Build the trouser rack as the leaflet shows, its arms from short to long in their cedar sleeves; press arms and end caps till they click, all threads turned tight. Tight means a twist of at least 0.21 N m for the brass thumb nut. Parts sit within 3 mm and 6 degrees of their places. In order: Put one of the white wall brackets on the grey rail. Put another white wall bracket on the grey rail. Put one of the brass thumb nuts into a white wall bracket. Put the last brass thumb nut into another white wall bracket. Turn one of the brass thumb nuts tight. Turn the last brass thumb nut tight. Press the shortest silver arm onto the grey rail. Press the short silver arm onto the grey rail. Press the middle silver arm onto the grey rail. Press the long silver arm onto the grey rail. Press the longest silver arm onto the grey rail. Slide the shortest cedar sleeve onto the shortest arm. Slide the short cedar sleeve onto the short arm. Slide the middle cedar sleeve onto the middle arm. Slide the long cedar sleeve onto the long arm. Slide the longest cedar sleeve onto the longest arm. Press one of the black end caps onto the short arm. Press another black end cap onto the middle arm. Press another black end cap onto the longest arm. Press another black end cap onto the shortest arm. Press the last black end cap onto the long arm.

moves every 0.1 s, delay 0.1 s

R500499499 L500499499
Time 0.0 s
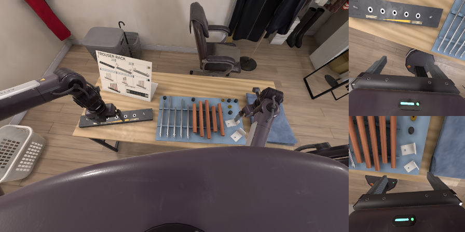C564 R600671331500600500599500515110e558622251 L420656317500600500599500516110e379558263 E492564

hold
R501498501501500499500
R501496505501501498500
R501493508501502497500
R500491512502502496500
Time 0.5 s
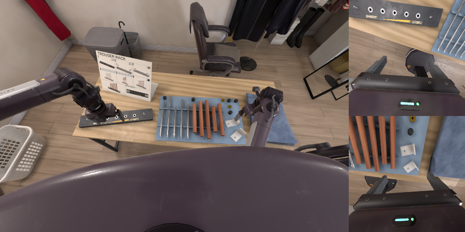C564 R600670333502600501599498514110e560622251 L420655317500600500599500515110e379558263 E492564

R500488515504503495500
R499486518505503494500
R497484520505504493500
R494483522506504492500
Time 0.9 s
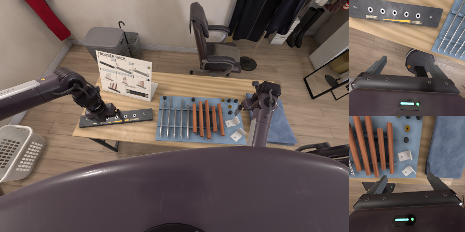C564 R600665341511599506599489510110e566621252 L420655317500600500599500515110e379558263 E492564

R492483523507504492500
R489483524508505492500
R485482524509505492500
R481481522510504493500
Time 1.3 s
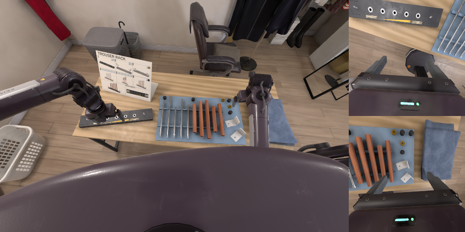C564 R595657351524596516597476500110e575619254 L420655317500600500599500515110e379558262 E492564

R477479523512504494500
R472476524513504496500
R468472524515503497500e515492514
R465467524517502499500
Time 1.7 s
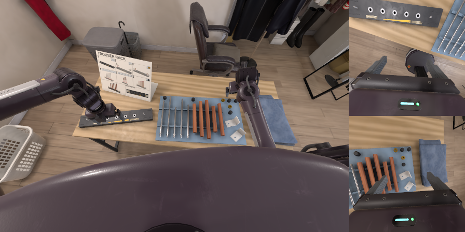C564 R586649360532590529595469490110e583617257 L420655317500600500599500516110e379558262 E492564

R457462525520501501500
R451464527521495503500
R442474529521486505500e522481522
R438489523518477506500e526477520
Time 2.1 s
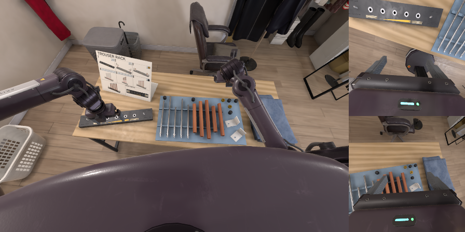C564 R567634372531579553595474483110e591611264 L420655317500600500599500515110e379558262 E492564

R442507512511472507500e524478514 L501500499
R447519500505471508500e520481510
R453526487500471508500e520480508
R460532474496472509500e520478506
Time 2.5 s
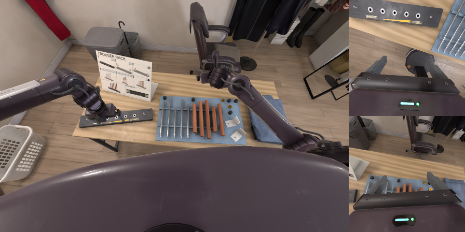C564 R539637377495569572597486520110e604599272 L420656317500600500599500515110e379558262 E492564

R468536463491474510500e520477505
R478539452486476510500e518476505
R489539444482479509500e517475504
R500535437478482509500e517473504
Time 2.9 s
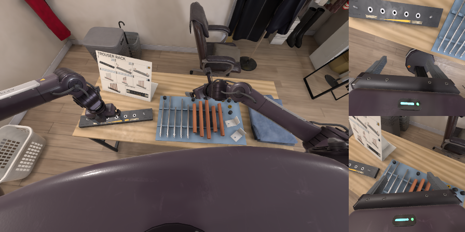C564 R527652362465575556586502552110e611591273 L420655317500600500599500516110e379558262 E492564

R509523435476485506500e516470507
R513505448480489500500e512471511
R513489469488493494500e506476513
R512483484493495491500e502481514
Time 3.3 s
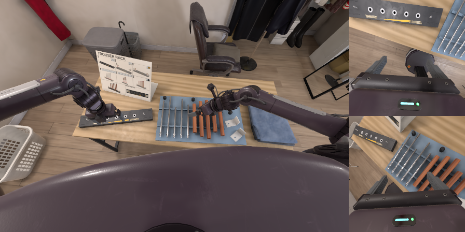C564 R531661335452585519572526564110e619575276 L420655317500600500599500515110e378558262 E492564

R513482491496496490500e501482513
R515483492498498490500e501483510
R518484492499499490500e502484507
R518485492499499491500e502485506
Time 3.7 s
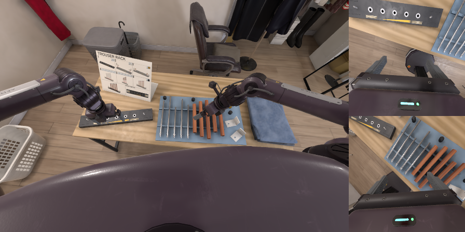C564 R538654331464593513573519566110e620567279 L420656317500600500599500516110e379558262 E492564

R519486493499500491500e501487505
R518487494499501492500e501487504
R517488494499501492500e501488504
R515489495500501493500e500492503
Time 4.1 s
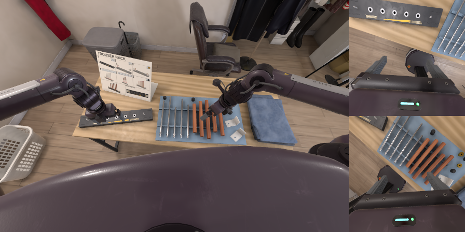C564 R545649329475596512575511565110e621562280 L420656317500600500599500516110e378558262 E492564

R514491495500501494500e501493501
R513492495500502495500e500494501
R510493496500501496500e500494502
R508494496500501496500
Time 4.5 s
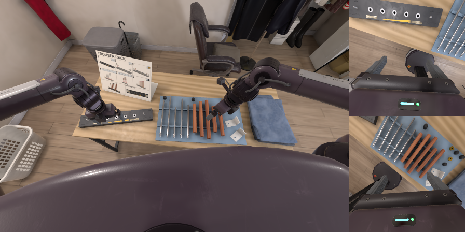C564 R552644327485598513577503563110e622557280 L420656317500600500599500515110e379558262 E492564

R506495497
R504497498500501498500
R502498499500500499500
R500499499
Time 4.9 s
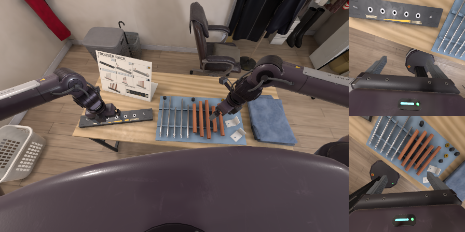C564 R554642326489599513578500563110e622556280 L420656317500600500599500516110e379558262 E492564

hold
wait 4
R500499498
hold
hold
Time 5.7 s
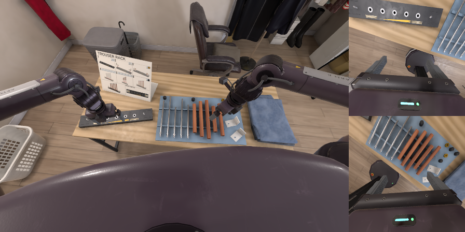C564 R554642326489599513578500563110e623556280 L420656317500600500599500515110e379558262 E492564

R504495497500499500500
R509490495501498500500
R518486492502496501500
R527483490503495503500
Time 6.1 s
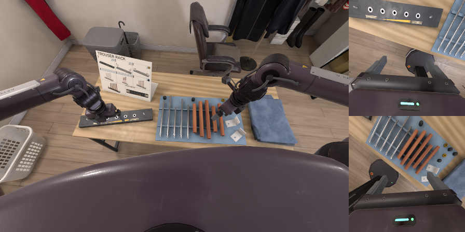C564 R557640325488598513576500565110e624555277 L420656317500600500599500515110e379558262 E492564

R533482491505494504500
R536484492506493505500
R536485493507492507500
R535486492508492508500
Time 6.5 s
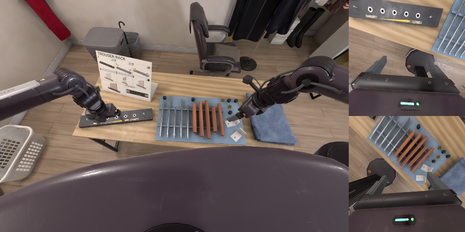C564 R572632322480596519569500572110e630546257 L419655317500600500599500516110e378558263 E492564

R535488487508493508500e496482446
R533490481507494508500
R528492479506495508500
R522494479505497506500
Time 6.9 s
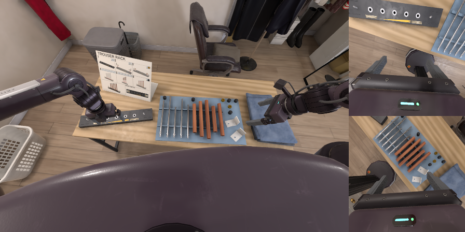C564 R587628316466590527562500579110e629537233 L419655317500600500599500516110e378558263 E492564

R513496485503498504500
R506498491502499502500
R502499496501499501500
hold
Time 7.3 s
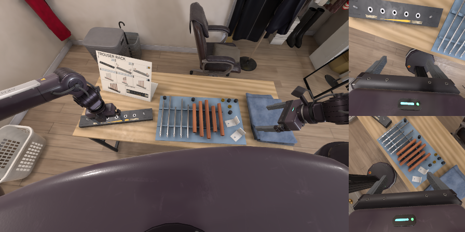C564 R592626311460587530559500581110e625533223 L419655318500600500599500516110e378558263 E492564

hold
hold
hold
B502499494
B505497484
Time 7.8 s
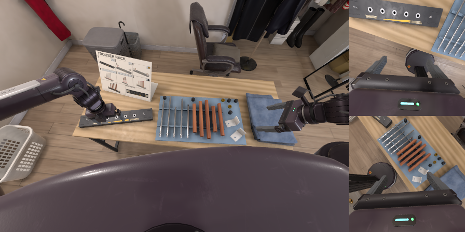C564 R592626311460587529559500581110e625533222 L419655317500600500599500516110e379558264 E492564

R501500500 B508494472
B511491461
B514489451
B516488443
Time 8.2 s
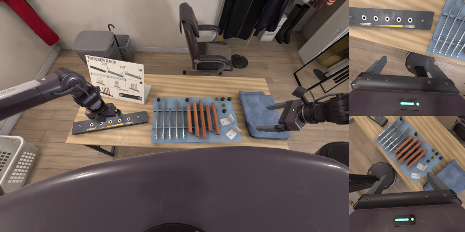C564 R593626312460587529559500581110e627533222 L420656318500600500599500515110e381558267 E492564

B518486435
B519485430
B520484426
B521483424
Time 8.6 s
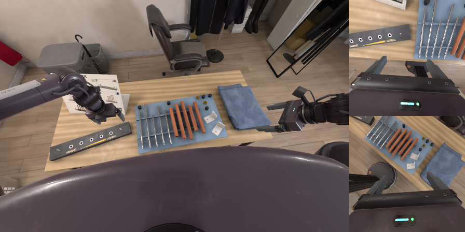C564 R593626311460587529559500581110e626533222 L420656317500600500599500515110e379558263 E492564

B521483423
B520483425
B519484429
B518486434
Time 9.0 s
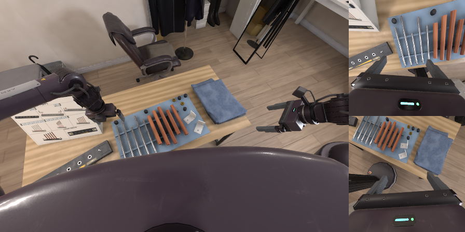C564 R592626311460587529559500581110e625533222 L420656317500600500599500515110e379558262 E492564

B516488441
B514489449
B512491459
B509494469
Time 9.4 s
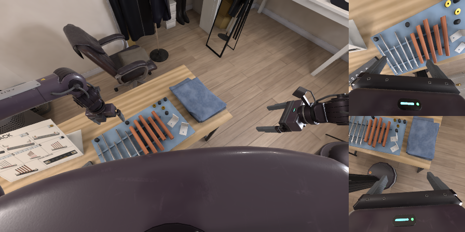C564 R592626311460587529559500581110e625532222 L419655317500600500599500515110e378558262 E492564

B506496480
B502498491
hold
hold
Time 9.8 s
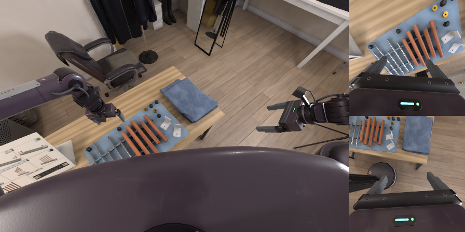C564 R592626311460587529559500581110e625532221 L419655317500600500599500516110e378558262 E492564

hold
hold
hold
R500501500 L500501499
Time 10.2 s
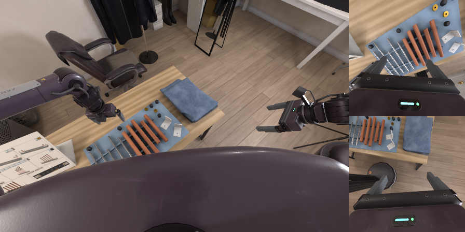C564 R592626311460587529559500581110e626533223 L419656318500600500599500516110e379558263 E492564

R500503498e500505501 L500504498e500505501
R499508497e500510500 L499509498e500510501
R499513498e501516501 L499513499e501515501
R499518499e502518503 L499518499e501518501
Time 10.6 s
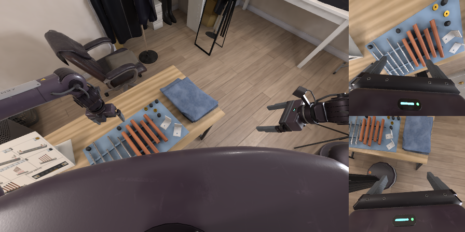C564 R592626311460587529559500581110e625533222 L419656317500600500599500515110e378559263 E492564

R500523500e502519505 L500523499e502520502
R500523499e501520504 L500523499e501521502
R500521499e500521502 L500521499e501521501
R499519498e500522500 L499519499e500521501
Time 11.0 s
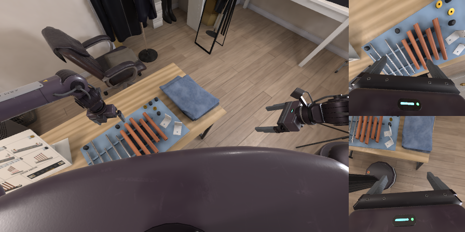C564 R592628311460587529559500581110e626534223 L419657317500600500599500515110e379560263 E492564

R499520498e500523501 L499521499e500522501
R499520498e501523501 L500521499e501523501
R500519499e501521502 L500519499e501521501
R500518499e501519502 L499517499e500518501
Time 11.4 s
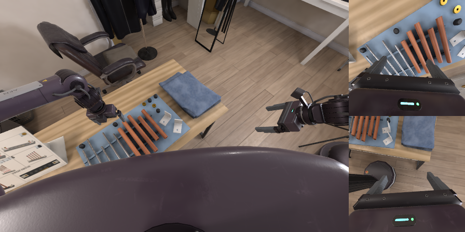C564 R592628311460587529559500581110e626533223 L419657317500600500599500515110e379559263 E492564

R499519499e501519502 L499519499e501519501
R499517499e500518501 L500518499e501518501
R500519499e500520502 L500520499e501520501
R500521498e501522501 L500520499e501522501
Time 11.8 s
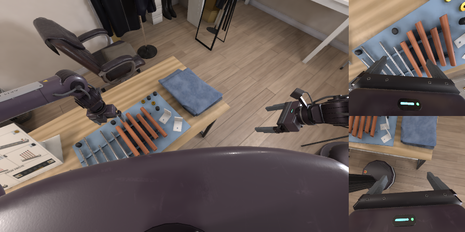C564 R592628311460587530559500581110e626533223 L419657317500600500599500515110e379559263 E492564

R499518499e501521501 L500519499e501520501
R499516499e500518501 L499516499e500517501
R500518499e500519501 L499518499e500519501
R500521499e501522501 L499521499e500522501
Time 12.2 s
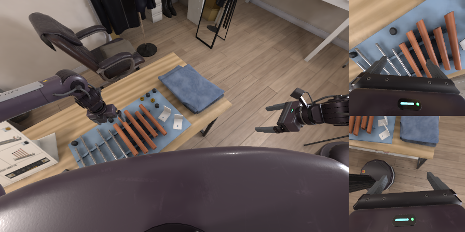C564 R592628311460587529559500581110e626534223 L419657317500600500599500516110e379560263 E492564

R499521499e501523502 L500522499e501523501
R499519499e501521501 L500520499e501521501
R500518499e500519501 L500518499e500519501
R500515499e500520499 L499515499e500519500
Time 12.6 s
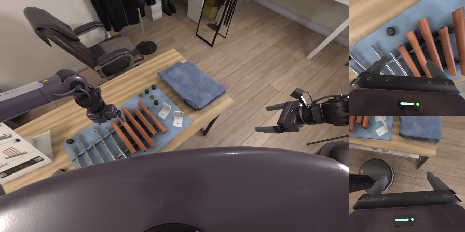C564 R592628311460587529559500581110e626534223 L419657317500600500599500515110e379560263 E492564

R499510499e500517498 L499510499e500515500
R499504499e500509500 L500505499
hold
hold
